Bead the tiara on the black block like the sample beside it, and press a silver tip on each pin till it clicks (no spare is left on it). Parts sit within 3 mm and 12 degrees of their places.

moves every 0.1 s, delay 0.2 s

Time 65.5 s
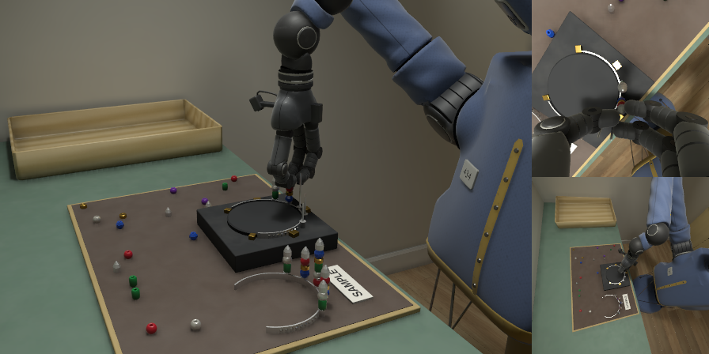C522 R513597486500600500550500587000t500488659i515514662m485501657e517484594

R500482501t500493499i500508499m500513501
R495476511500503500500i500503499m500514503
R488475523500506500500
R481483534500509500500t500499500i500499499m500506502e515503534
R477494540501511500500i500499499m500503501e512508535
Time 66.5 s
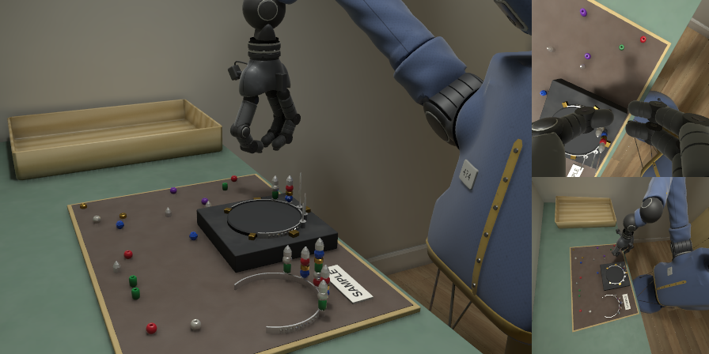C522 R499590511501600499569500572017t500479658i515520660m485518660e527486615

R479523537501513501500e499522527
R480527535501513501500e497524525
R483530531501513500500e495525523
R487530523501512500500e493522517
R492528515501511501500e492519512
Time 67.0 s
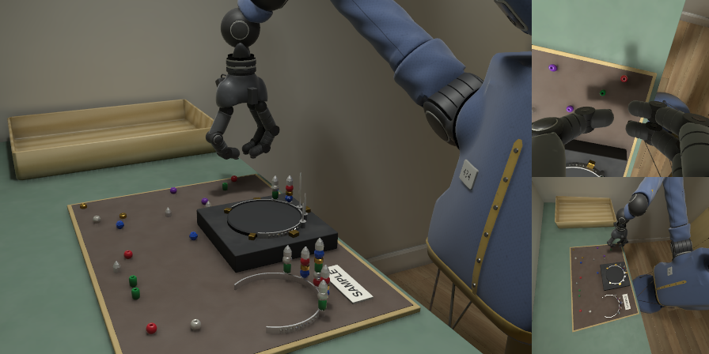C522 R487602530501600499584500554017t500480658i515519660m485518660e529495630

R496521508501508501500e493514507
R500513503500505501500e496509504
R501506500e498505502
Re499503502
hold
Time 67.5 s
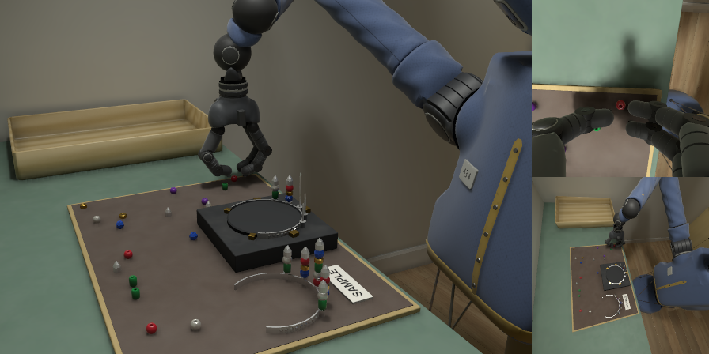C522 R484613537501600500591500541017t500480658i515519660m485518660e526503635

hold
R501504499
R501510499t500504500i500496500m500496500
R501510499t500505500i500495500m500495500
R501507500i500495500m500495500
Rt500504500i500495500m500495500
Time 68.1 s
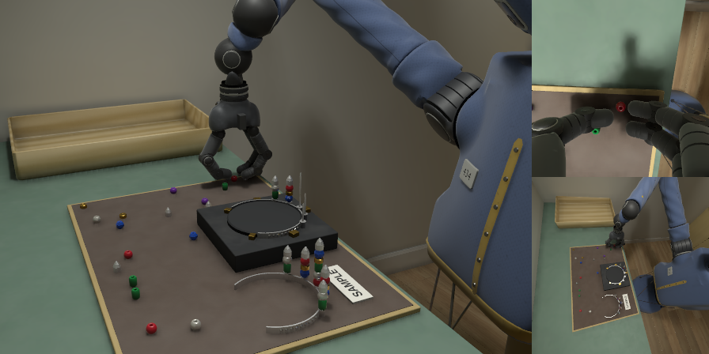C522 R484615537500600499591500541017t500480658i515519660m485518660e525504635

Rt500503500i500495500m500495500
R501499499t500498500i500501500m500495500
Rt500499500i500499500m500498500
Rt500502499i500498499m500500499
Rt500504498i500496499m500499499
